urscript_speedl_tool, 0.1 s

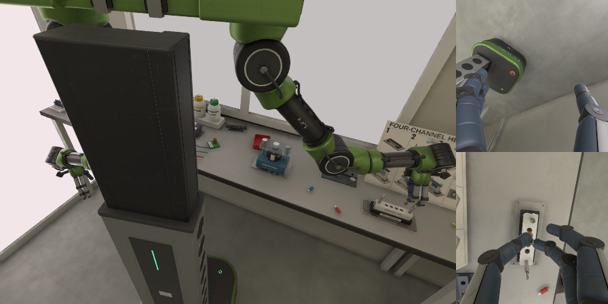R 730 687 609, 16 97 -16, -24 -12 -96, 10, tips 0 -9 145, 12 30 146, -12 7 145. L -656 898 820, 23 97 -8, -30 15 94, 126, tips 0 75 145, 12 -74 147, -12 -74 147. Base. Camera 1663, 2 63 78, 100 -4 0

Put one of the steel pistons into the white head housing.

speedl(in_tool([-0.005, 0.000, 0.009, 0.00, 0.00, 0.00]), a=5) # right
rq_move(255) # right
set_thumb([0.000, 0.000, 0.000]) # right
set_index([0.000, 0.000, 0.000]) # right
set_middle([0.000, 0.000, 0.000]) # right
speedl(in_tool([0.000, 0.000, 0.000, 0.00, 0.00, 0.00]), a=5) # left
rq_move(0) # left
set_thumb([0.000, 0.000, 0.000]) # left
set_index([0.000, 0.000, 0.000]) # left
set_middle([0.000, 0.000, 0.000]) # left
set_base([0.000, 0.000, 0.00])
